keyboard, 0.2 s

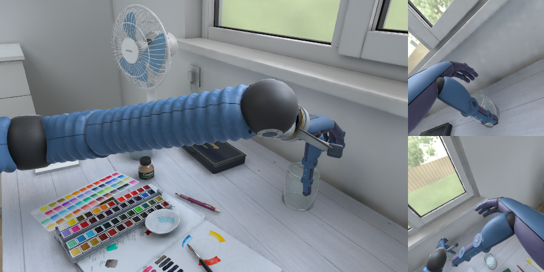R 88 -47 134, 29 45 85, 95 0 -32, 116, tips 15 -27 139, 23 111 142, 6 111 142, -11 111 137. L 246 308 484, 33 93 15, -66 34 -67, 106, tips 15 19 141, 23 -102 142, 6 -102 142, -10 -103 137. Camera 421, 1 44 90, 100 -2 0

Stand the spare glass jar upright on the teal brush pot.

L> a10 f24 w16 q1 x1
